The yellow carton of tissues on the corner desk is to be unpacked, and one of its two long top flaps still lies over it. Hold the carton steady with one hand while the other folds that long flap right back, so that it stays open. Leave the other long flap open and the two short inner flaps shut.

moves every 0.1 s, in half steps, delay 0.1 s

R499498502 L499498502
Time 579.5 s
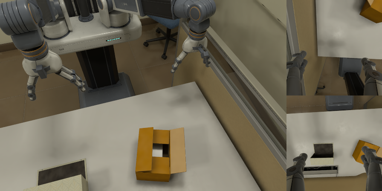C551 R432622351499600501596500528126t500425646i512574647m488574647e424570373 L546649408501600500404501471126t500575645i512426647m488426647e531596427

Rt500498499i500503499m500503499
Rt500490494i500510495m500510495
Rt500481487i500520488m500520488
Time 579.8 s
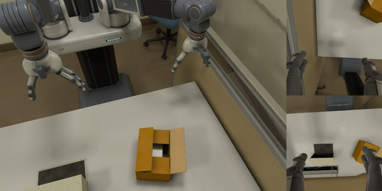C551 R432622351499600501596500528126t500424645i512575646m488575646e424570373 L546649408501600500404501471126t500575645i512426647m488426647e531596427

Rt500477482i500525484m500525484
Rt500481485i500521486m500521486 L499496502
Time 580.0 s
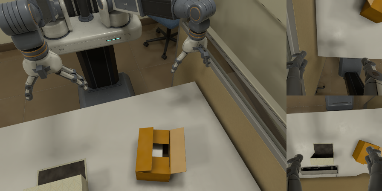C551 R432622351499600501596500528126t500409635i512590638m488590638e424570373 L546649408501600500404501471126t500575645i512426647m488426647e531596427

hold
hold
